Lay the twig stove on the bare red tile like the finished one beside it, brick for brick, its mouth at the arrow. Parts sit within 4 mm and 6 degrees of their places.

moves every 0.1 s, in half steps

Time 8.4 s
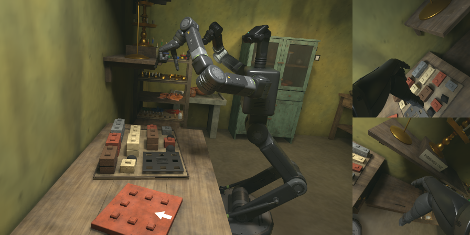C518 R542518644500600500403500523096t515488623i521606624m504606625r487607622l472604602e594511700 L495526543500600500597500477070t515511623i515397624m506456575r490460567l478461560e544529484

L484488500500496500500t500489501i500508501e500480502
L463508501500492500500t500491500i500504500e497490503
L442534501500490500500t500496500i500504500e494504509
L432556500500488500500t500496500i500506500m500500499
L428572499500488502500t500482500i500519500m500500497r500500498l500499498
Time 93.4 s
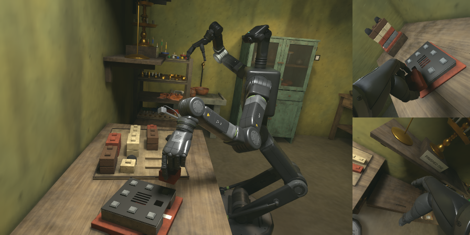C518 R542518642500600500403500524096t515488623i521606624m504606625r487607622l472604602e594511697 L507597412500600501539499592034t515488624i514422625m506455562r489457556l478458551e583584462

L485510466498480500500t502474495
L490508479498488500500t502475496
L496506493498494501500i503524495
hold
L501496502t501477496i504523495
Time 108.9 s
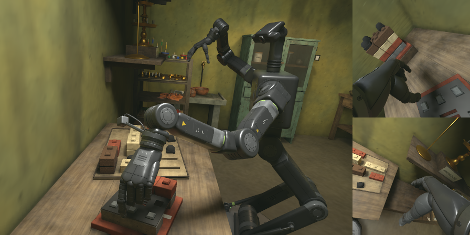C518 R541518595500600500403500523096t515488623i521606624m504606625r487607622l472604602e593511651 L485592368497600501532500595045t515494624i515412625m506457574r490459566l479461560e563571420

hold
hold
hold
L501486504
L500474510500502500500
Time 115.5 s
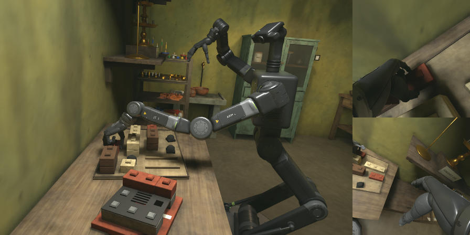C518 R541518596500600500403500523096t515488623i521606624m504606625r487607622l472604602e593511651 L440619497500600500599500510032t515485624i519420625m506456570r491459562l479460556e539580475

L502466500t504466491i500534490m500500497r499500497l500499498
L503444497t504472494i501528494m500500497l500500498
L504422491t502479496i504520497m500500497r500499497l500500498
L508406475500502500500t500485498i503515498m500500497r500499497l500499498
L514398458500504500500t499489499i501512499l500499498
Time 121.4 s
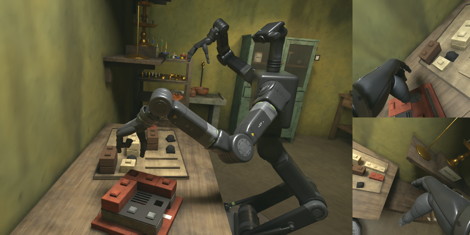C518 R541518596500600500403500523096t515488623i521606624m504606625r487607622l472604602e593511651 L473588430501600502597500478046t515495624i515412626m506457574r490459564l478461558e562579426

L509492619500490500500
L509496619500490500500r500501501l501500501
L507498619500492500500
L507502619500492500500
L509504619500492500500
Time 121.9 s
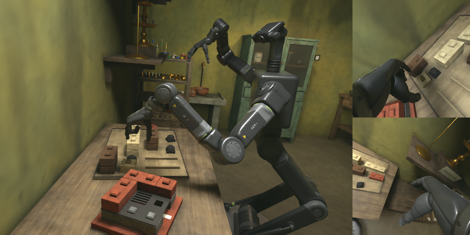C518 R541518596500600500403500523096t515488623i521606624m504606625r487607622l472604602e593511651 L474588460500600502599500486046t515495624i515412626m506457574r490459566l479461559e558585436

L509504619500492500500
L510506617500492500500
L508508617500490500500
L508512617500490500500
L510512617500492500500
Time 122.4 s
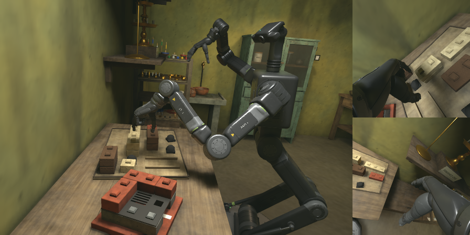C518 R541518596500600500403500523096t515488623i521606624m504606625r487607622l472604602e593511651 L476590490500600502600500494046t515495624i515412626m506457574r490459566l479461559e551590452

L510514617500492500500
L508514615500492500500
L508516615498492500500
L508516615498492501500
L508520615500490500500
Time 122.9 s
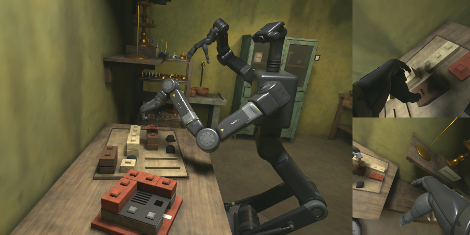C518 R541518596500600500403500523096t515488623i521606624m504606625r487607622l472604602e593511651 L478595519500600500600500501046t515495624i515412626m506457574r490459566l479461559e547591472

L508520615500490500500e489490575
L509522613500492500500e481474557
L509524611500492502500e473462545
L508526605500492500500e480462551
L506524588500494500500e493476558
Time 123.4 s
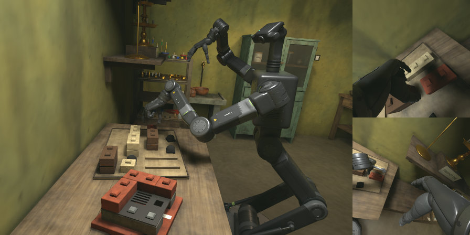C518 R541518596500600500403500523096t515488623i521606624m504606625r487607622l472604602e593511651 L479601548500600500600500509046t515495624i515412626m506457574r490459566l479461559e542585488

L506522571502494500500e503488556
L505522550
L503516530
L502508511
L502502500500500500500
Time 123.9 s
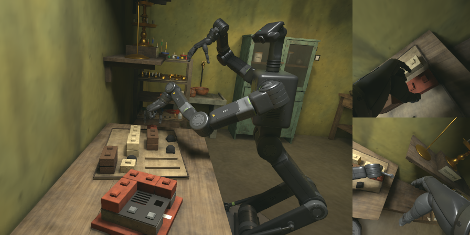C518 R541518597500600500403500523096t515488623i521606624m504606625r487607622l472604602e593511651 L480606560500600500599500512046t515495624i515412626m506457574r490459566l479461559e543583497

hold
L502498499
hold
L500508498
L499524496
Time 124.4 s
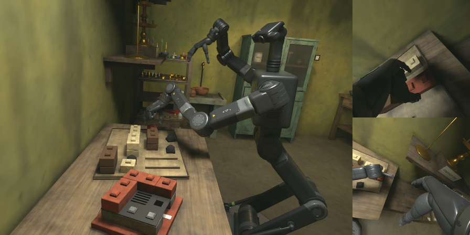C518 R541518597500600500403500523096t515488623i521606624m504606625r487607622l472604602e593511651 L480608560500600500599500512046t515495624i515412626m506457574r490459566l479461559e543583498

L499538494500498502500
L499542496
L500540498
L500530498
L502518499
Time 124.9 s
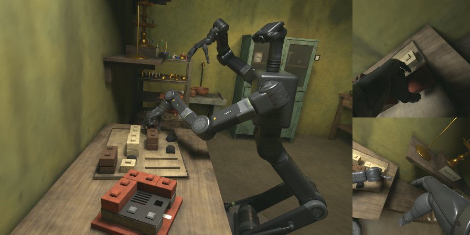C518 R541518597500600500403500523096t515488623i521606624m504606625r487607622l472604602e593511651 L480617560499600500599501513046t515495624i515412626m506457574r490459566l479461559e545587497

L502510499
hold
L500500498
hold
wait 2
Lt500495500i500505500
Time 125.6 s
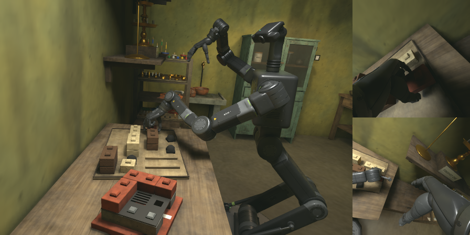C518 R541518596500600500403500523096t515488623i521606624m504606625r487607622l472604602e593511651 L480618560499600500599501513046t515495624i515412626m506457574r490459566l479461559e546588497

L502500499t500490500i500510500
Lt500489500i500511500
Lt501489499i501510499m500500499r500500499l500500499
Lt502474495i503526495m500500497r500500497l500500498
L501498496t504458487i505541486l500500497
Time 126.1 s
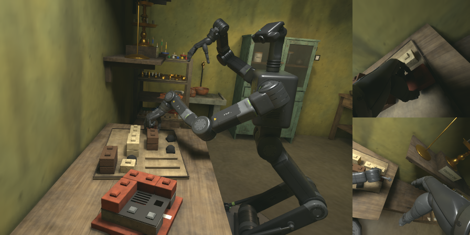C518 R541518596500600500403500523096t515488623i521606624m504606625r487607622l472604602e593511651 L480619560499600500599501513033t515486624i516420625m506456572r490459564l479461558e546588497

L501494496t504455485i505545484m500500497r500500497
L500490498t504454484i505546483m500500497r500500497l501499498
L500482498t504459487i504542486m500500497l501499498
L500468498t504465490i503537489m500500497r500500497l501499498
L499446494t503472493i503529493m500500497l500500498
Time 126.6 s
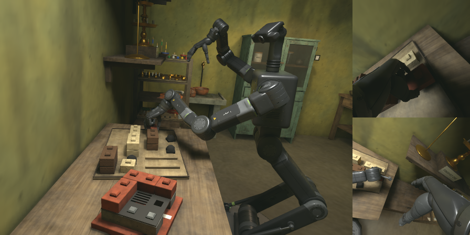C518 R541518597500600500403500523096t515488623i521606624m504606625r487607622l472604602e593511651 L479615559500600500599501513032t515485625i515420625m506456567r490459560l479460554e545587497

L496426489t501480496i503521496m500500497r500499497l500500498
L490412473t500485498i501516498m500500497l500500498
L482408455t500488499i501513499r500499498l500499498e471462477
L473414432500498500500t500488499i501512499m500499498r500499498e470464460
L466422416500496498500t501483498i502516498r500499499l500499499e468458445
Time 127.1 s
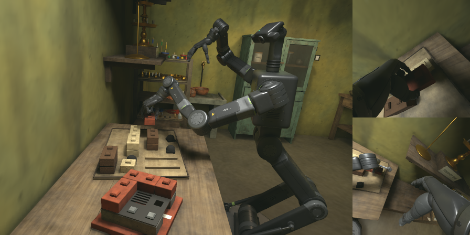C518 R541518597500600500403500523096t515488623i521606624m504606625r487607622l472604602e593511651 L475595549499600500599501513034t515487625i515420626m506456563r490458556l478459551e540580492

L465434405t501474495i502524495r500499499e471458432
L464444401500496500500t502469493i503530493e479464431
L467454396500494500500t502468492i503531492e489476434
L467460394500492500500t502469493e494482437
L472466391500490500500t502471493i504529493e499486436
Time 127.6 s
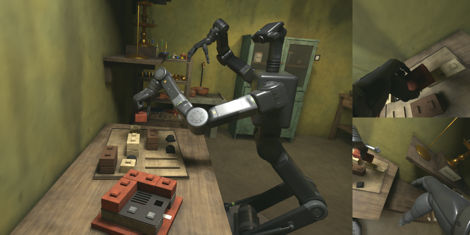C518 R541518596500600500403500523096t515488623i521606624m504606625r487607622l472604602e593511651 L466584524500600500598500519033t515486625i514421625m506455563r490458556l478458551e535573476

L474470389500490500500t501473494i504527494
L477472386500488500500t501475495i503525495
L480476384500488500500t501477496i502523496
L485482388500486500500t501478496
L490484385500484502500i503522496
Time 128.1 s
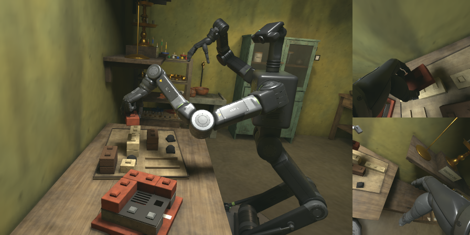C518 R541518596500600500403500523096t515488623i521606624m504606625r487607622l472604602e593511651 L460579495500600501596500529033t515486625i515420626m506455563r490458556l478458551e537570460

L494486386500484502500t501479496
L499486383498482500500t501478496e520490439
L503490384498480500500t501476495i502525495e522488439
L506492384500480500500t502474495i502527494
L510494385500478500500t502473495
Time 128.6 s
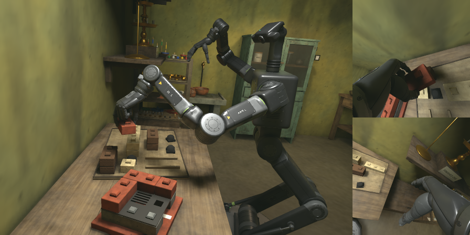C518 R541518596500600500403500523096t515488623i521606624m504606625r487607622l472604602e593511651 L460577465500600500590500544033t514486624i516420626m506455563r490458556l478458551e542568445

L515494384500476500500
L520498388500476500500
L524498387500476502500t502474495
L528502387498474500500
L532502390498472500500t502475495i502526495
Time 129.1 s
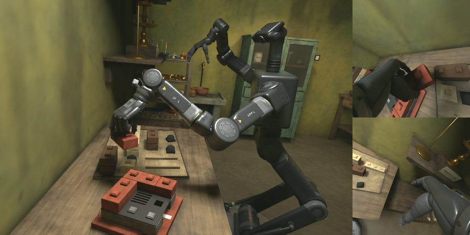C518 R541518596500600500403500523096t515488623i521606624m504606625r487607622l472604602e593511651 L465579436500600500578500563033t514486625i515420626m506455563r490458556l478458551e550568432

L536504391500470500500
L539506394500470500500e542492452
L543510395500470500500
L545510395498470500500
L549512396498468500500t502476495i503524495
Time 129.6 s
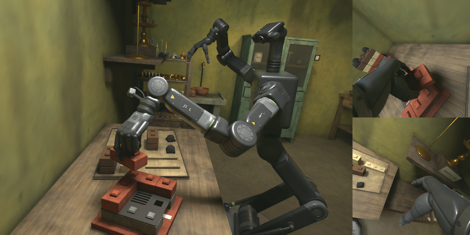C518 R541518596500600500403500523096t515488623i521606624m504606625r487607622l472604602e593511651 L475582409500600500559500581033t514486625i515420626m506455563r490458556l478458551e560566420

L552516399500468500500
L555520404500468500500
L554522410500470500500t502475495i502525495
L546524425498474500500
L538526441498480500500
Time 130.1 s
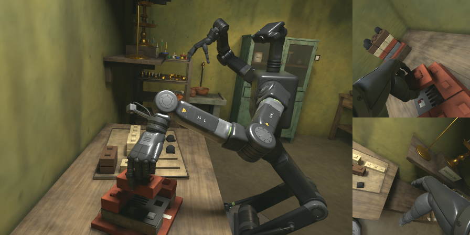C518 R541518596500600500403500523096t515488623i521606624m504606625r487607622l472604602e593512651 L487589386500600501536499593033t515486624i515420626m506455563r490458556l478458551e571565412

L527526465498486500500
L517520479
L508510494500496500500
L504500499
hold
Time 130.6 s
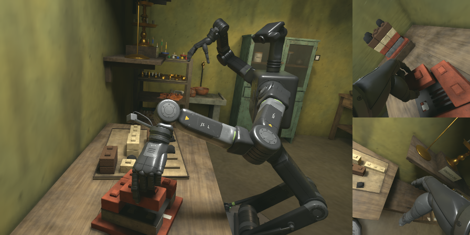C518 R541518596500600500403500523096t515488623i521606624m504606625r487607622l472604602e593512652 L490594382500600501531500595033t515486624i515420626m506455563r490458556l478458551e575566411

L501494502
hold
hold
L503506505500500502500t502476495i502524495
L503520507e511504496
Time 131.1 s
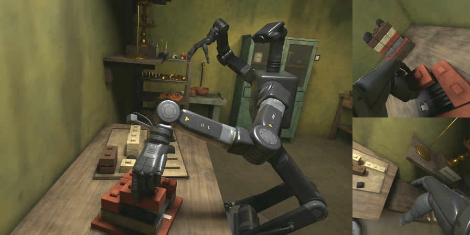C518 R541518596500600500403500523096t515488623i521606624m504606625r487607622l472604602e593512652 L490595382499600500531500595033t515486624i515420625m506455563r490458556l478458551e575566411

L501534506500500502500
L499536504
L499534504
L500524502
L501514502t501477496i503523496
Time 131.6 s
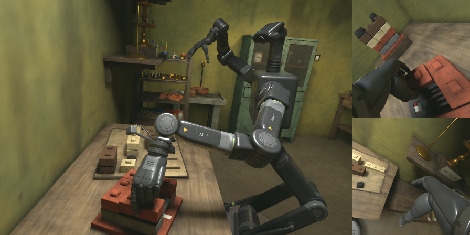C518 R541518596500600500403500523096t515488623i521606624m504606625r487607622l472604602e593512651 L489604383499600500531500595033t515486624i514420625m506455563r490458556l478458551e576569411

L501508502
L502504500
L502500500
L502498500
Lt502476495i503524495
hold
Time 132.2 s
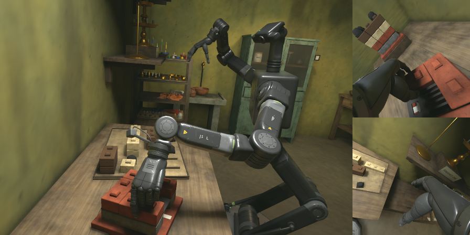C518 R541518596500600500403500523096t515488623i521606624m504606625r487607622l472604602e593512651 L489606383499600500531500595033t515486624i515421626m506455563r490458556l478458551e576570411

hold
L501498502t501487499i501512499
L501496502t500499500i499500500
Lt500501500i499499500
L501494502t500501500i500498500
L501484502t500501500i500498500
L501472504t500502500i500498500
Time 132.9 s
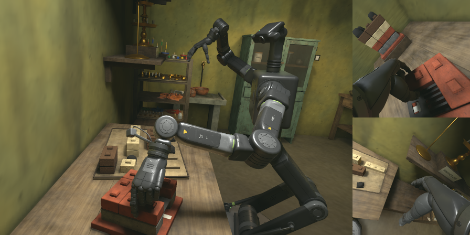C518 R541518596500600500403500523096t515488623i521606624m504606625r487607622l472604602e593512651 L489605383499600500531500595038t514489624i515418626m506455563r490458556l478458551e576570411

L498454516500504500500t500507500i500493500m500501504r500500503l500501501
L494444534500510500500t500506500i500495500m500502507r500501504l501502505
L487442563500518500500m500501508r500502507l500501504
L483448589500524500500t501501500m500500506l500501503
L479458608500528500500m500499504r500500503l500500502
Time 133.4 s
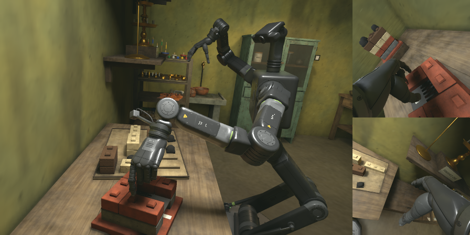C518 R541518596500600500403500523096t515488623i521606624m504606625r487607622l472604602e593512651 L487593394499600500541500591046t515495624i515412626m506457571r490460563l478460555e574567412

L475470615500532500500r500500502
L475480617500532498500m500500502r500500502l501500502
L475486617500532498500t500499500e467512527
L475488617502532500500r500500502l500500502
L477492618502534500500
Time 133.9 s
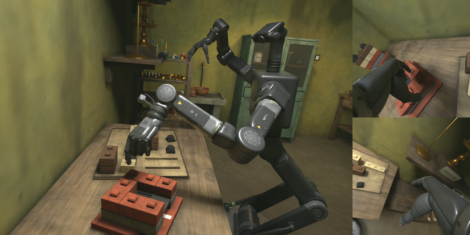C518 R541518596500600500403500523096t515488623i521606624m504606625r487607622l472604602e593511651 L480588423499600500564500576045t515495624i515412626m506457574r490459566l479460558e566571418

L476496620500534500500
L476498620500532500500
L476500620500532500500l501501501
L477502618500532500500
L475504617500532500500
